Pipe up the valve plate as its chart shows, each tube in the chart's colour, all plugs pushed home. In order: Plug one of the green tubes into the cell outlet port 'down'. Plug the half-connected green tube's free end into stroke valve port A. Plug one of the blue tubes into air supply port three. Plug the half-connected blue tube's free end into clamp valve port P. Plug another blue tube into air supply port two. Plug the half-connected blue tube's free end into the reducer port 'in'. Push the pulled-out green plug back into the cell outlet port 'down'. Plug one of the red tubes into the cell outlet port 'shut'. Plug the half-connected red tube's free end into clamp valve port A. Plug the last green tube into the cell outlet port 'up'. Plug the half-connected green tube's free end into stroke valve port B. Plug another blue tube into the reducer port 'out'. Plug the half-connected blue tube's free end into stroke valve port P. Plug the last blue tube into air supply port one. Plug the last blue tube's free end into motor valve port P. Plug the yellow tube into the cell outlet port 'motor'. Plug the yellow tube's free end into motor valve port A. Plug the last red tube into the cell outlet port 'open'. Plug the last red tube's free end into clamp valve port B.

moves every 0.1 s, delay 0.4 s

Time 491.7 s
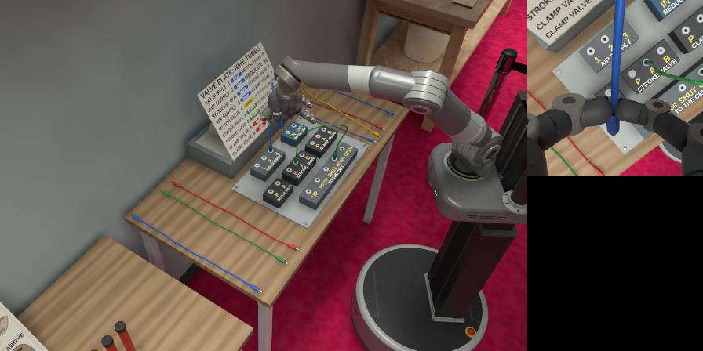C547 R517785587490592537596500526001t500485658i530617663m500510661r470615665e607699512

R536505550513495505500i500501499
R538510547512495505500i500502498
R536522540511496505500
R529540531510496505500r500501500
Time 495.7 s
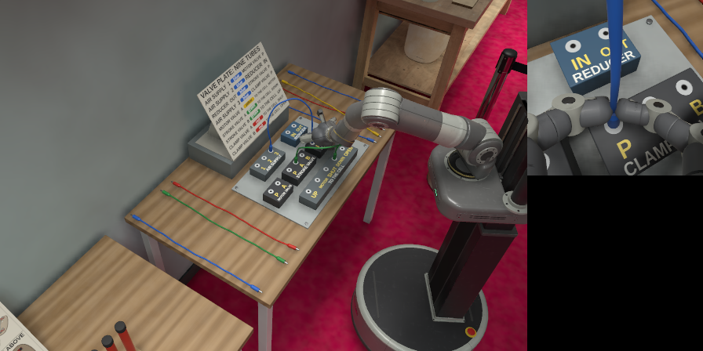C547 R551850630466565568590501545002t500485658i530618662m500510660r470616664e583726525

Ri500501499r500496503
Rt500508497m500487494
Rt500508496r500499501
Ri500502498m500486493r500498501
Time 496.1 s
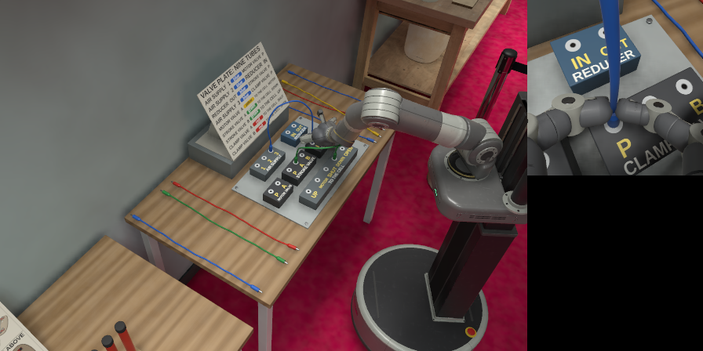C547 R551850630466565568590501545002t500485658i530616665m500510660r470618663e583726525

R501508500
R501510500t500509495i500502498m500485492r500499500
R501511500t500510495i500503498m500484491r500497502
R501513500
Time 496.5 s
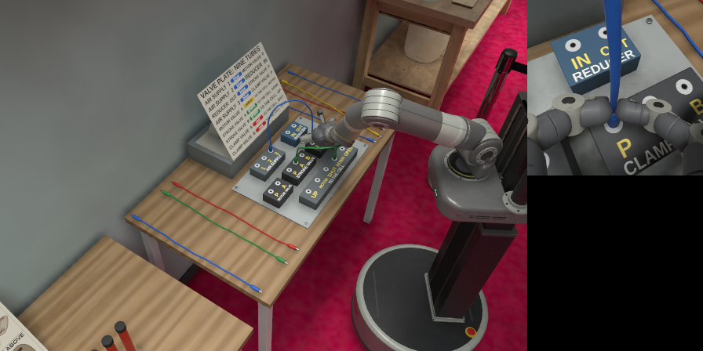C547 R551850630466565568590501545001t500485658i530614666m500510660r470615665e583726525

R502514499t500511495m500483491r500495503
R502515499
R502515499t500511495i500499500m500481490r500497502
hold
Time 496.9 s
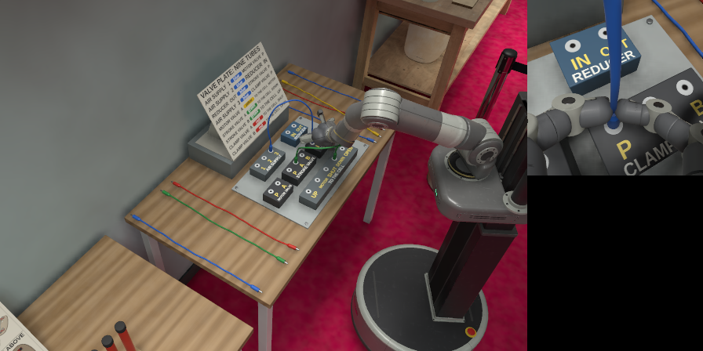C547 R550851631465565568589501545001t500486657i530613667m500510659r470611668e583727526

Rt500512494i500499501m500480489r500496502
Rt500513494i500495503m500479489r500495503
Ri500493504m500479488
R501510500t500513493i500496503m500478487r500495503
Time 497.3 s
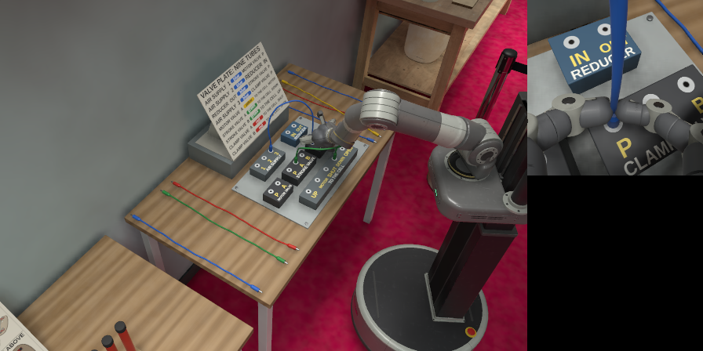C547 R551852630466565568590500545001t500486657i530613666m500510659r470609669e582728525

R501505500t500514493i500495503r500494503
R501501500i500495503r500495503
R500501501t500509495i500501499m500486491r500502499
R500501501t500500498i500513491m500499497r500506496
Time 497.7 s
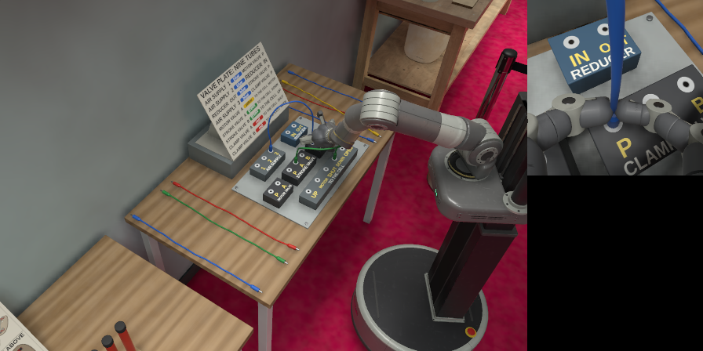C547 R551852630466565568590500544001t500486657i530608670m500510659r470608669e582728525

Rt500494500i500516489m500508500r500515489
Rt500493501i500515489m500509501r500515489
Rt500493501i500509492m500509501
Rt500496501m500505501r500506495
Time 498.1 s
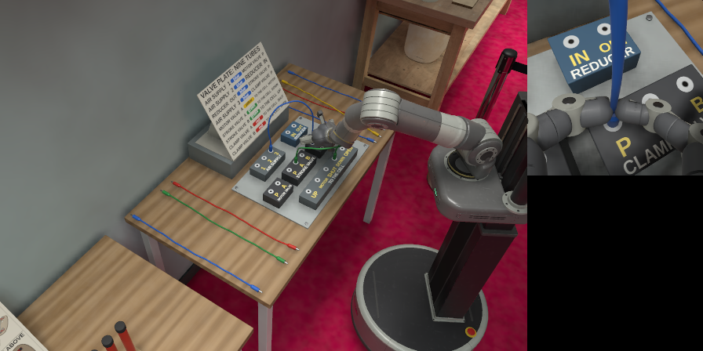C547 R551852630466565568590500544001t500486657i530609669m500510660r470609669e583727525

Rt500499500i500503497m500501500
Ri500503497
Ri500503497
Ri500503497
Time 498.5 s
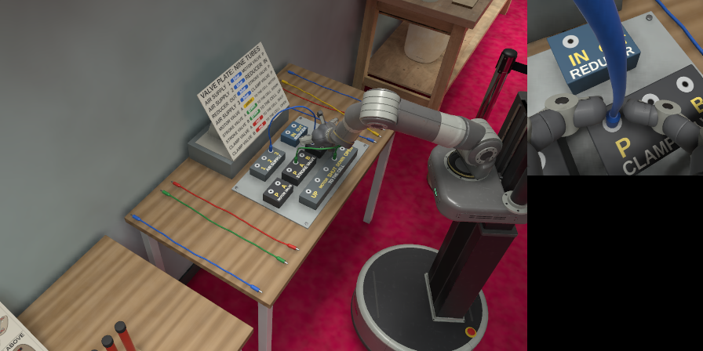C547 R551852630466565568590500545017t500479658i530621660m500519660r470623658e582727525

Ri500503497
Ri500503497
R501498498
R504488492i500503497
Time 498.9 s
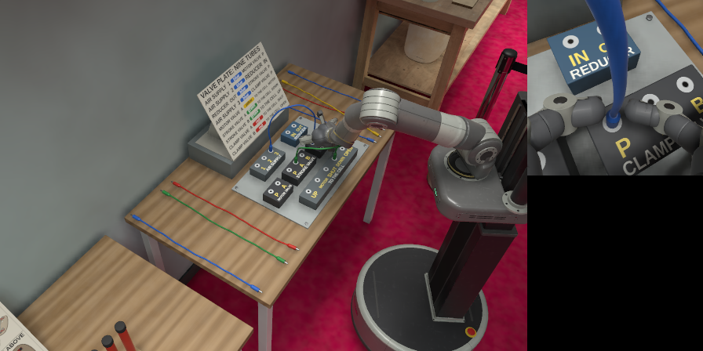C547 R551852630466565568590500545017t500479657i530619662m500519660r470624657e582727526

R509477483499500500500i500503497
R514469474497500498500
R517467472494500496500e534455487
R517473484489500494500e536452512
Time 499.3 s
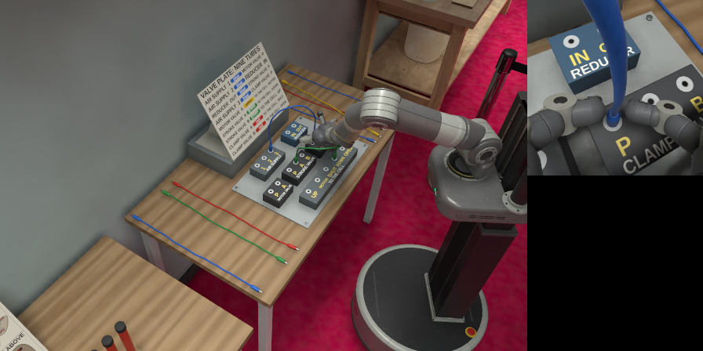C547 R551850629466565568590500545017t500479658i530617663m500519660r470624657e584725524

R516480499485500492500i500506495
R515483508484500492500
R512487511487498493500
R509491512490497494500i500505496
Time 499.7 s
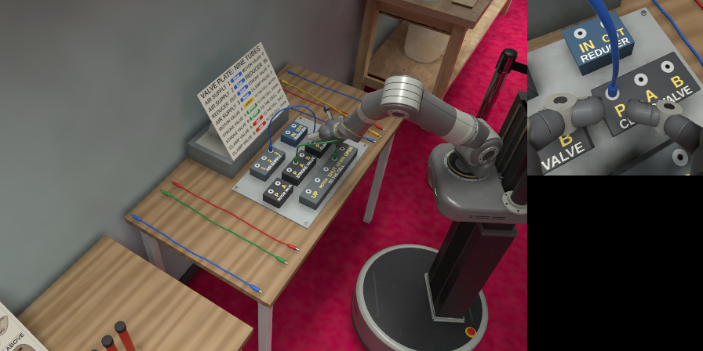C547 R558837618469573561589500545017t500479658i530615665m500519660r470624657e597706522

R506494513490497495500i500505496
R506494515490497495500i500505496
R507493515490496495500i500504496
R509493514489495494500i500503497e523495539
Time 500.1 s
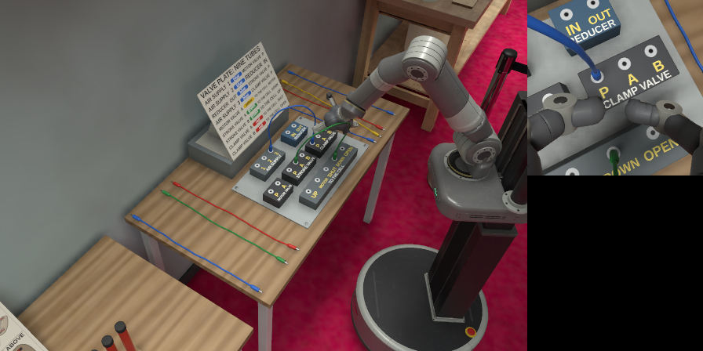C547 R564832622476586546588499547017t500479658i530619662m500519660r470624657e611693542

R513492517487494492500e522497538
R516492519485493492500e519500539
R517496522485493492500e513506537
R526499523484490490500e511510538
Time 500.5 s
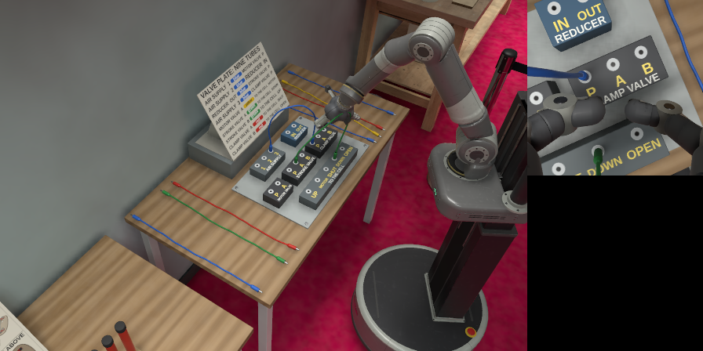C547 R567831629481591536586498551017t500479658i530623658m500519660r470624657e618690557

R539498525483487488500
R550498523484485488500
R555501518488484489500
R555507513492484492500
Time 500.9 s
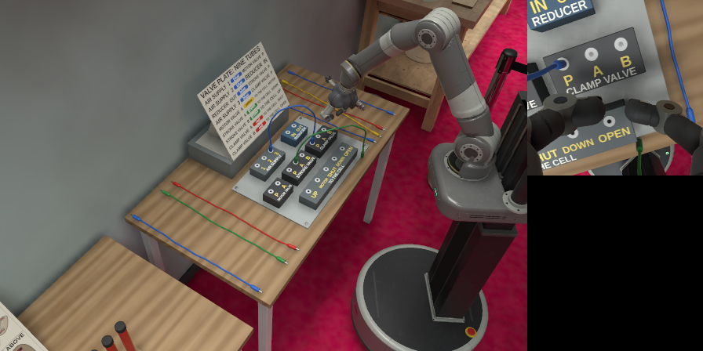C547 R576829637491599514579499561017t500479658i530624657m500519660r470624657e625691572

R553513510495485494500
R542523507498489496500
R526530505499492498500
R512529502
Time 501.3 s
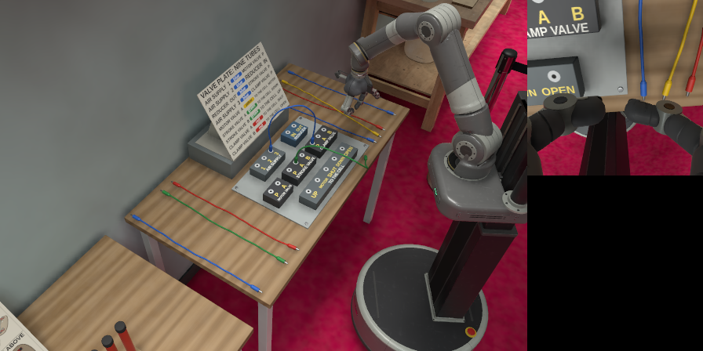C547 R599829645505600496562500578017t500479658i530624657m500519660r470624657e631694584

R503522500
R500512500501500500500
R500504500
hold
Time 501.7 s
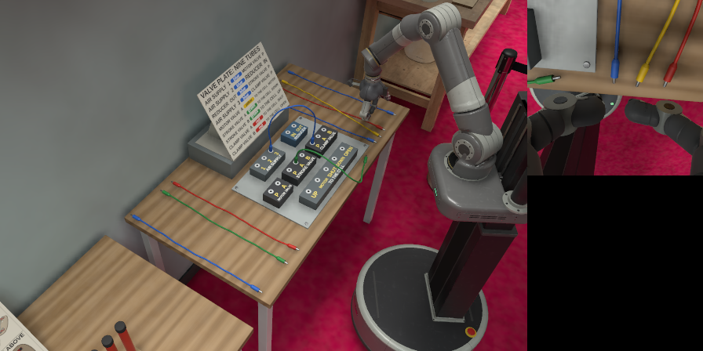C547 R612841647509599494551501586017t500479658i530624657m500519660r470624657e632699591

hold
R499513499500500498500e496508507
R499527499500501496500e488518512
R499538500499502495500e479527514
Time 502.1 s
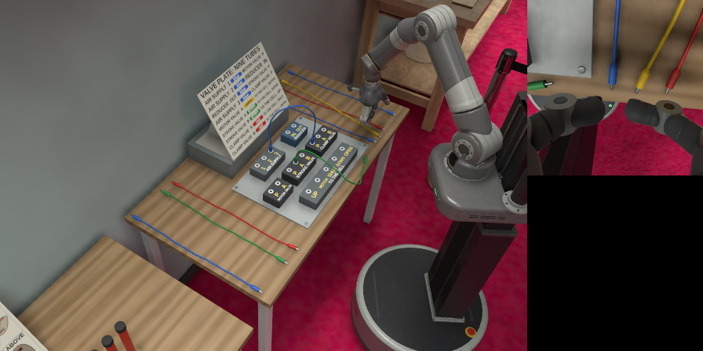C547 R612844647509599494551500586017t500479658i530624657m500519660r470624657e631700592

R499542499499503494500e474532515
R500539499500502495500
R500533500500501497500
R500524499
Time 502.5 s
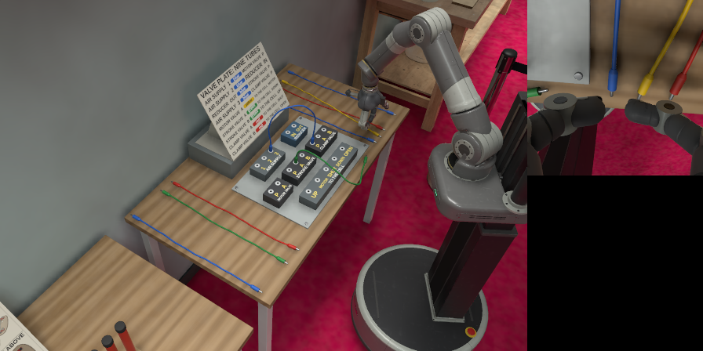C547 R612855647514599493553498585017t500479658i530625657m500519660r470625657e626708597

R500516500
R500507500
Rt500503501m500496500
Rt500503502m500495500
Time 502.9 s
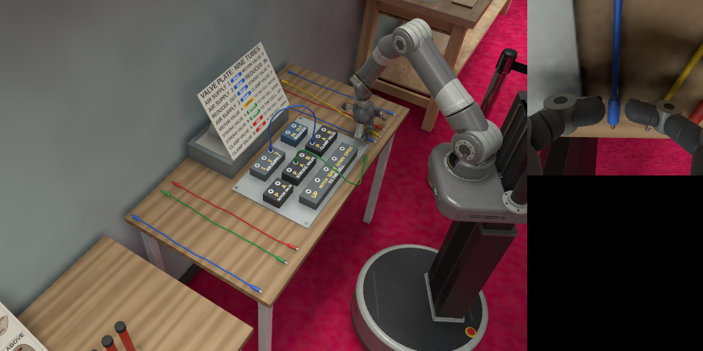C547 R612870647520598491554496584017t500479658i530625657m500519660r470625657e618719602

R501504500m500495500
Rt500502502m500495500
Rt500502502m500495500
Rt500503501m500495500
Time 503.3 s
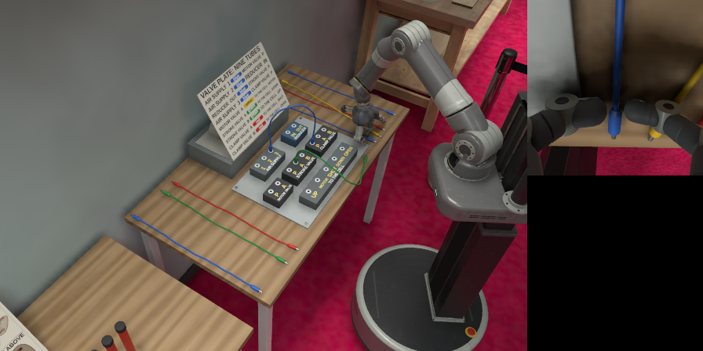C547 R612870647519598491554497584011t500482656i530625657m500516660r470625657e619720603

Rt500503501m500495500
Rt500503501m500495500
Rt500504501m500495500
Rm500495500
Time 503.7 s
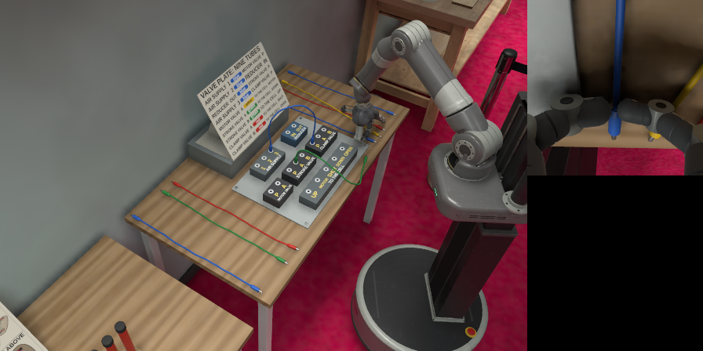C547 R612871647518598491554497584002t500485657i530625657m500511660r470625657e619720603

Rt500500501m500499499
Rt500507496i500497503m500488492r500497503
Rt500513492i500493506m500478485r500493506
Rt500518488m500471478r500493506
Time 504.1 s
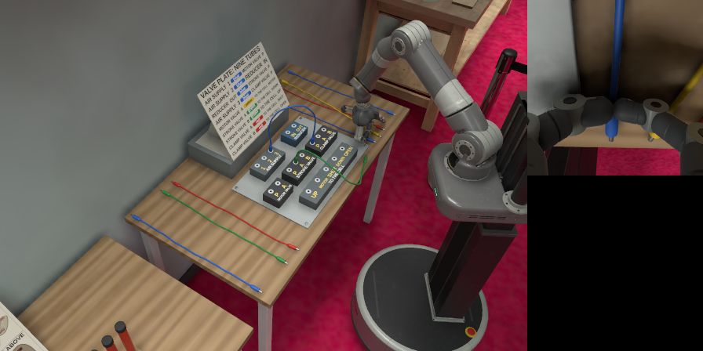C547 R612870647518598492554497584000t500487658i530625657m500508661r470625657e619720603

Ri500492506r500492506
Ri500492506r500492506
Ri500492506r500492506
Ri500492506r500492505
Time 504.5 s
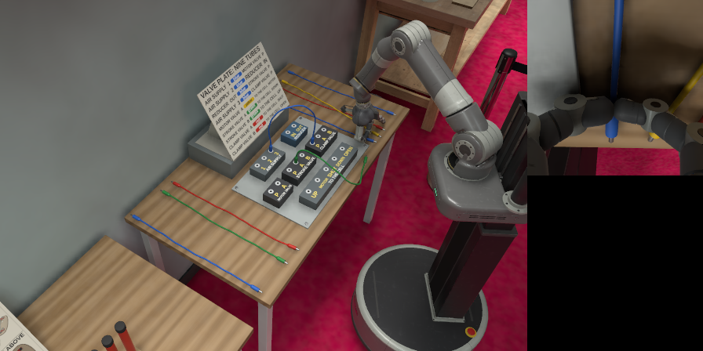C547 R612871647518598492554497584000t500487658i530619662m500508661r470619661e619720603

R501504499500500499500i500492506r500492505
Rr500492505
R501504499i500492505r500492505
Ri500492505r500492505
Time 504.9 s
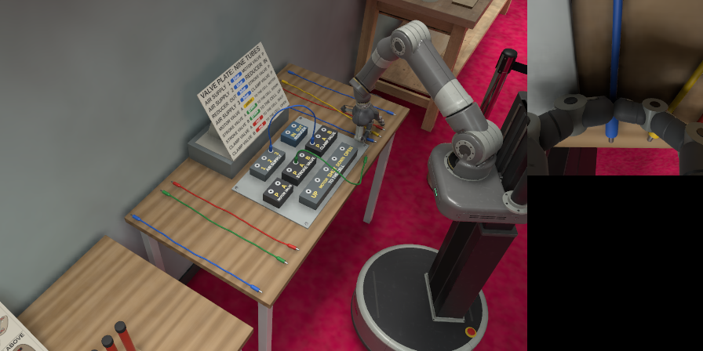C547 R612870647519598492554496584000t500487658i530616664m500507661r470611668e618720602

Ri500492505
Ri500492505r500495503
Ri500492505
hold
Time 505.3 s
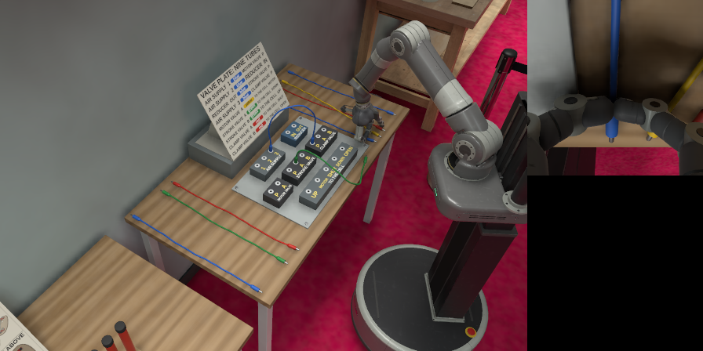C547 R612870647519598493554495584000t500487658i530613666m500507661r470604672e618720602

hold
R501493498i500492505
R502477499
R504458503499501500500t500519488i500492505
R508445506499502500500i500492505
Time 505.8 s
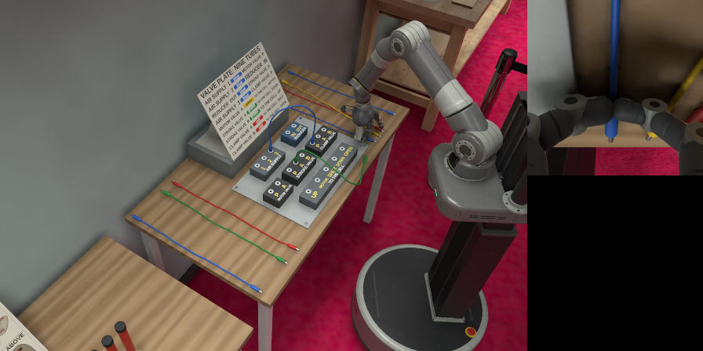C547 R612870647519598493555495584000t500487658i530612667m500507661r470600675e618720602

R512440508499504500500i500493504
R514439511499505500500t500519487m500470477e525469483
R515440512499506500500i500499500e525472484
R517440512499506500500i500499500e523476484
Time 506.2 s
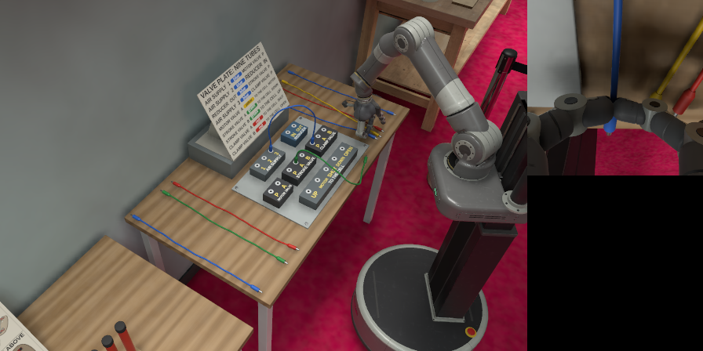C547 R613857648519598493555495583000t500487659i530604672m500507661r470600675e623709596

R517440512500506500500i500499500
R517440513500507501500i500497501m500470476
R517440513500507501500i500497501
R517440513500507501500
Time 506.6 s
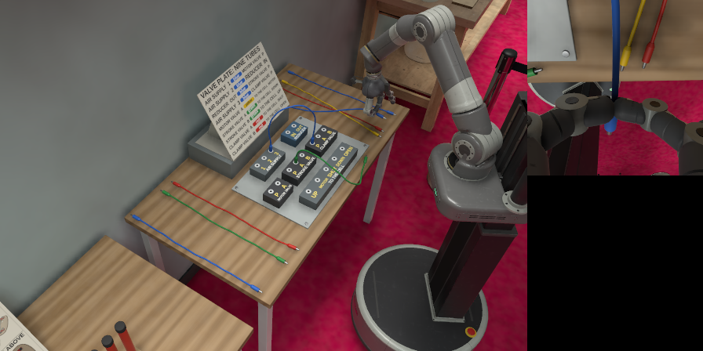C547 R619831653518598491562496579000t500488659i530598675m500507662r470600675e633696588

R517439513500507501500
R517439513501508501500
R512439511501508502500
R504440508502507502500
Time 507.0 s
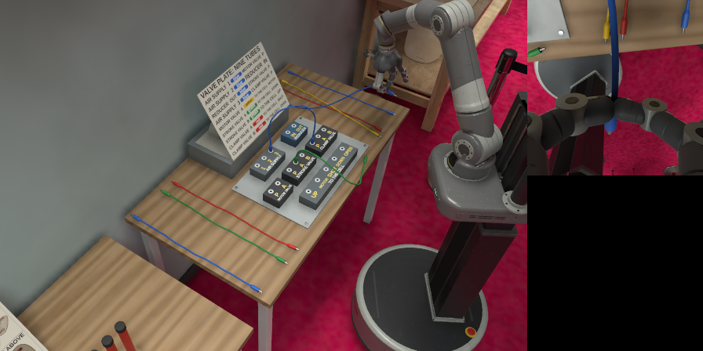C547 R627804658515598491569496572000t500488659i530595676m500507662r470600675e642688580

R484451500503507503500
R462467490503508503500
R447487483503508503500
R443504480504508503500
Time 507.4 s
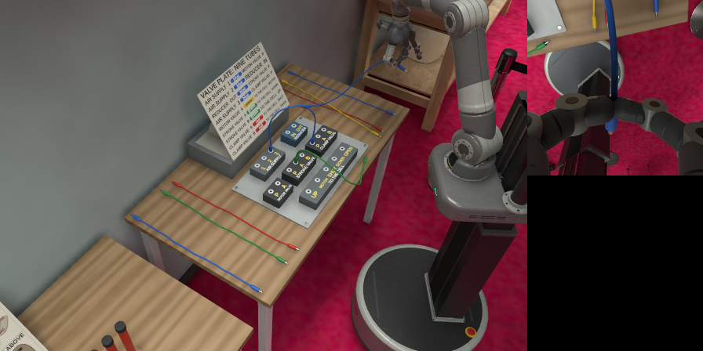C547 R633777663511599492577497563000t500488659i530594676m500507662r470600675e647684575

R443513479505508503500e494497488
R443515478506508504500
R444515478507508505500
R443516477507507505500
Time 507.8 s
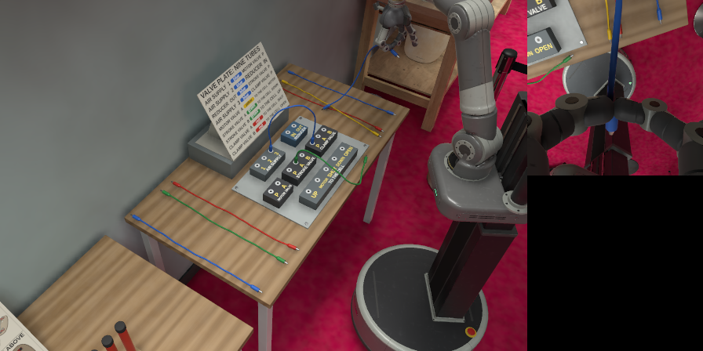C547 R615766658505600496584498554000t500487659i530594676m500507662r470599675e645682569

R443515477508507504500
R443515478509508504500
R443516478510508505500
R444516477510508505500
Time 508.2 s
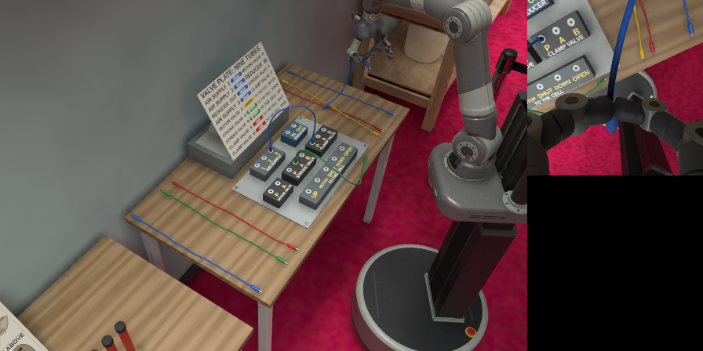C547 R590773649500600505591498542000t500487659i530594676m500507662r470599675e640682564

R444515477511507504500
R443515478512507504500
R442516477512507504500
R443516477512507504500
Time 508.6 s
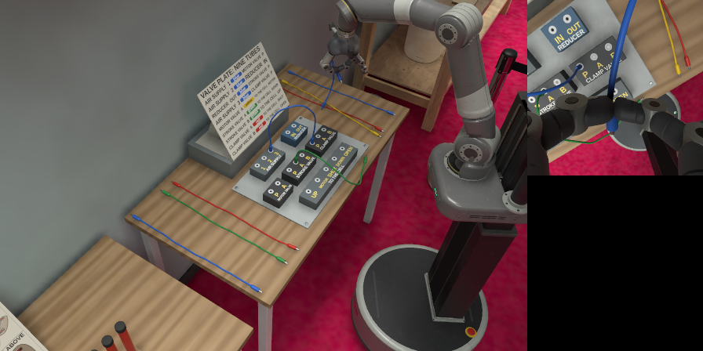C547 R564780640496598518595498531000t500487659i530594676m500507662r470599675e632683559

R443517478512507503500e461523482
R444519478513507503500e458528480
R447527480513507502500
R451534481513506502500
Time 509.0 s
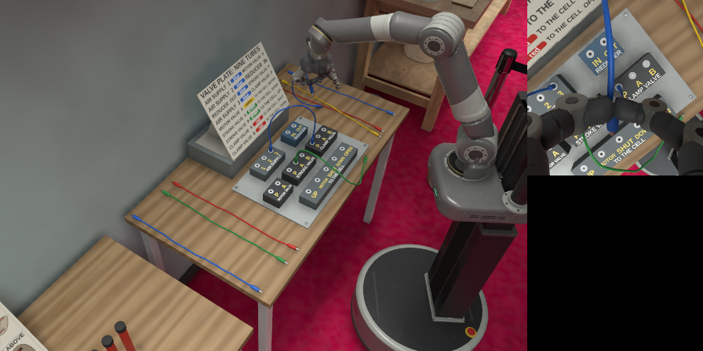C547 R539787630494593535598498520000t500487659i530594676m500507662r470599675e617690552

R460544484514506502500
R470553488514506502500
R482554493512505501500
R492551497511504501500
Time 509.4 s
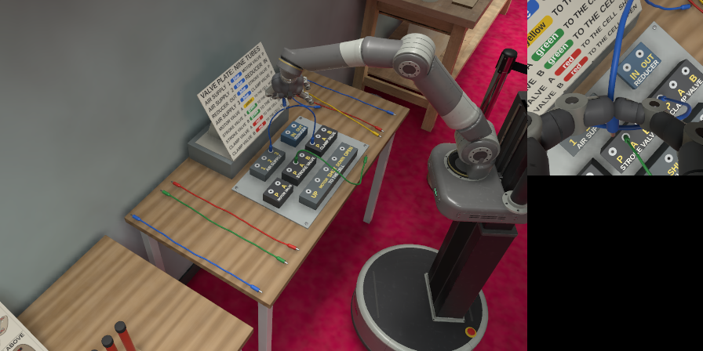C547 R514797621497585552600499508000t500487659i530594676m500507662r470600675e597705543

R498548500510504501500e477549473
R499547500509504500500e480558465
R499545500508503500500e484560467
R500536500e491544479
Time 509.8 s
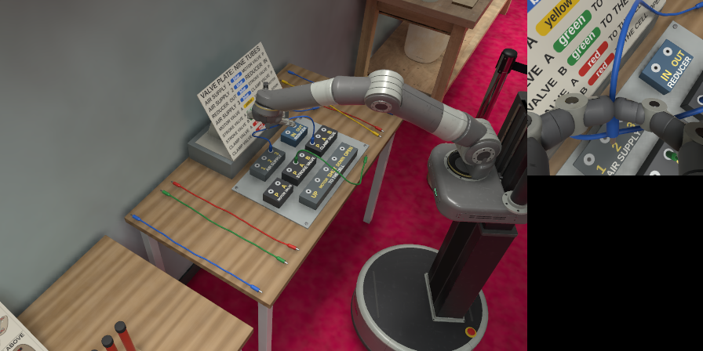C547 R503819617501575567600499499000t500487659i530594676m500507662r470599675e582727533

R501524501e496525491
R501511502
R501504501t500517489i500498501m500474481r500499500
Rt500514491i500495502m500479485r500497501
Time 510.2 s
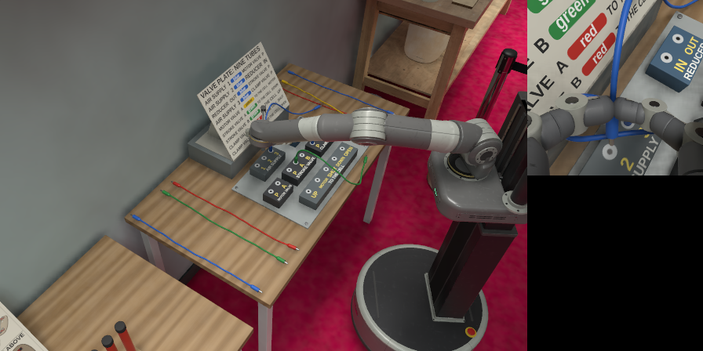C547 R502840616505566575600500493000t500487659i530594676m500507662r470599675e575750521

Rt500510493m500483489r500497501
Rt500511493i500499500m500482488r500497501
Ri500502499m500483489r500497501
R500501500501500500500i500503499
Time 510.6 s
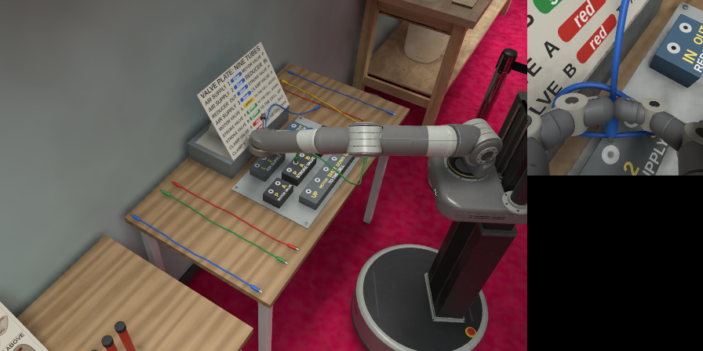C547 R502844617505566575600500494000t500487659i530594677m500507662r470599675e575753520

R500507497503500500500e500514489
R500513493504500499500t500512492i500502499m500480487e500526482
R500515492504500499500t500514490m500478484e501525484
R500514495t500516489m500475482e500520491
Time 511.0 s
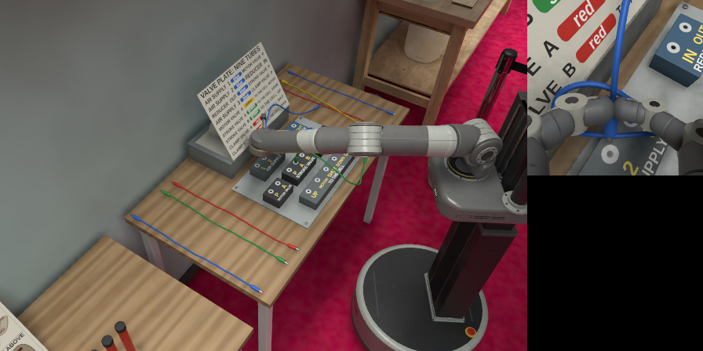C547 R502844617505566575600500494000t500487659i530592677m500507662r470595676e575753520

R501512498501500500500t500517488m500473480
R500510498t500519487m500471477
R500509497i500501500m500471478r500501500
R500508496t500516489i500502499m500474481r500502499e500509496
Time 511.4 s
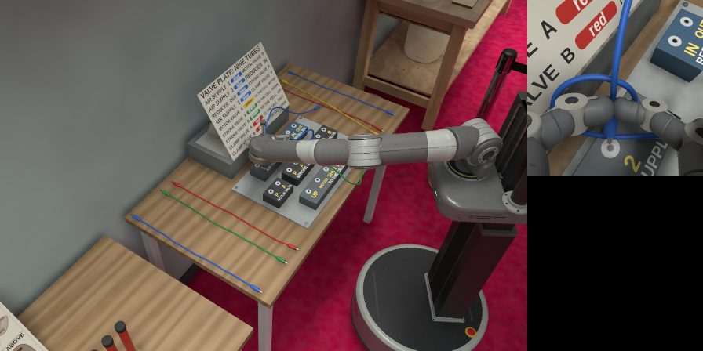C547 R502849614505562579600500494000t500487659i530594676m500507662r470594677e574763514

R500506493t500514490i500504498m500478484r500504498e502509491
R499503489t500512492i500506497m500481487r500506497e503505490
R499502487t500510494i500508496m500484490r500508496e503503490
R499503486t500507495i500509495m500488492r500509495e504503489
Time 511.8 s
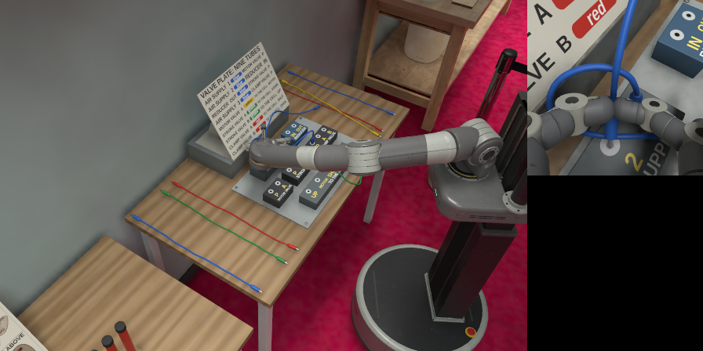C547 R502851614505561579600500494000t500488659i530595676m500507662r470595676e574766513

R499506487t500505497i500510494m500491495r500510494e501505490
R499507489t500506496i500510494m500491494r500510494e502505494
R499509491m500490494r500508495e502508494
R500510491t500507496i500505497m500489493e503509492
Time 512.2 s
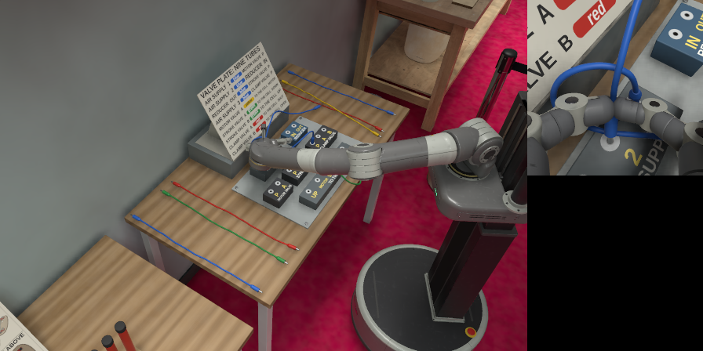C547 R502849612505561579600501494000t500487659i530601673m500507662r470601673e575767509

R500510492i500502499m500488493e502509494
R501510495t500508496m500487493e501507496
Rr500501499e500505499
Rt500509495i500499501m500486492
